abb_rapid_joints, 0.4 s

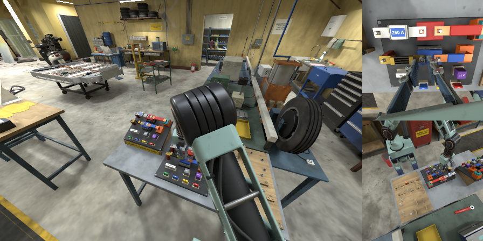R joints -57 39 -24 96 19 49 11, 435 334 92, 1 0 -100, 25 -97 0, 23. Torso joints 399. Base. Camera 1 168 691, 75 30 -59, 37 -93 0
MoveAbsJ [-56.9,38.9,-23.8,95.6,19.1,49.4,10.7], vmax, fine, tool0;
g_MoveTo 23.2;
Set_torso [399.2];
Set_base [0.0,0.0,0.0];

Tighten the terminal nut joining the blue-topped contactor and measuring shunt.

MoveAbsJ [-47.4,37.2,-11.5,95.6,9.7,48.3,-34.4], vmax, fine, tool0;
Set_base [0.0,0.1,0.0];
